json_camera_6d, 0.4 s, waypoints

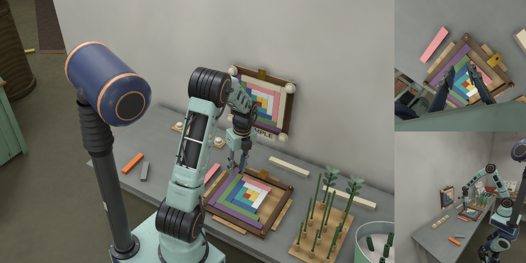R 149 138 1553, -3 78 63, 90 -25 35, 35. Base. Camera 1205, -3 -76 -65
{"arm": {"position": [0.149, 0.138, 1.553], "rotation": [-0.429, -0.580, 0.692, 0.902, -0.246, 0.354], "gripper": 0.035}, "base": [0.000, 0.000, 0.000]}

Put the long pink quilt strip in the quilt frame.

{"arm": {"position": [0.082, 0.128, 1.571], "rotation": [0.237, -0.639, 0.732, 0.972, 0.151, -0.183], "gripper": 0.035}, "base": [0.000, 0.000, 0.000]}
